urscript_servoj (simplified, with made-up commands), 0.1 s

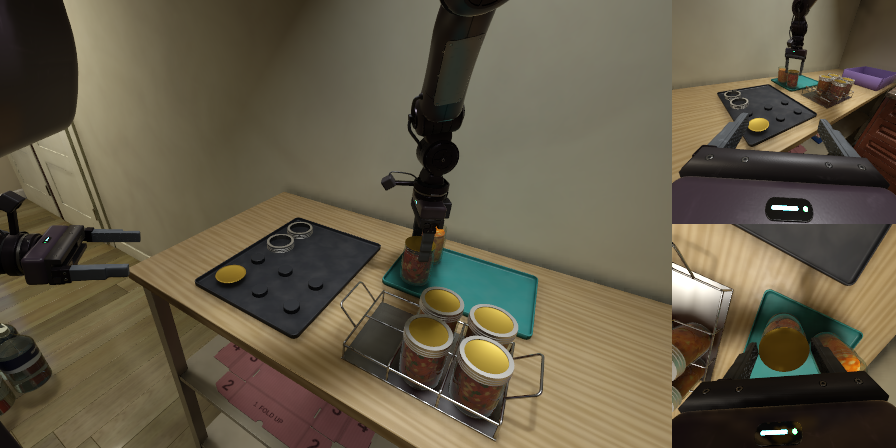R joints 55 93 -99 78 -46 10 4, 263 -634 95, 0 0 -100, 96 -27 0, 76. L joints 36 48 -110 109 16 18 30, 248 -62 155, 12 -98 -18, -99 -12 0, 100. Torso joints 932. Base. Camera -285 -307 476, 85 -20 -48, -22 -98 3
right: servoj([0.9547, 1.6276, -1.7287, 1.3632, -0.8103, 0.1770, 0.0727])
right: rq_move(79)
left: servoj([0.6358, 0.8396, -1.9173, 1.9014, 0.2842, 0.3134, 0.5247])
left: rq_move(23)
set_torso([0.932])
set_base([0.000, 0.000, 0.0000])

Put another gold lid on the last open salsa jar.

right: servoj([0.9546, 1.6277, -1.7279, 1.3656, -0.8114, 0.1757, 0.0739])
right: rq_move(139)
set_base([0.000, 0.000, 0.0003])
